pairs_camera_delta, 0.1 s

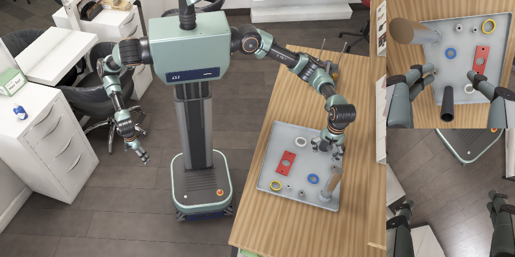R -304 140 1622, 6 64 77, 83 40 -40, 126, tips 0 -75 146, 12 74 147, -12 74 147. L 550 102 1264, 6 66 74, -88 -32 36, 57, tips 0 38 145, 12 -37 146, -12 -37 147. Base. Camera 2129, -6 -64 -77

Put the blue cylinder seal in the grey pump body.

R: position x=+0 y=-1 z=+0 thumb thumb_x=+0 thumb_y=+0 thumb_z=+0 index index_x=+0 index_y=+0 index_z=+0 middle middle_x=+0 middle_y=+0 middle_z=+0 | L: position x=+1 y=-1 z=+1 rotation rx=-0.1 ry=+0.0 rz=+0.0 grip=+1 thumb thumb_x=+0 thumb_y=+1 thumb_z=+0 index index_x=+0 index_y=+0 index_z=+1 middle middle_x=+0 middle_y=-1 middle_z=+0
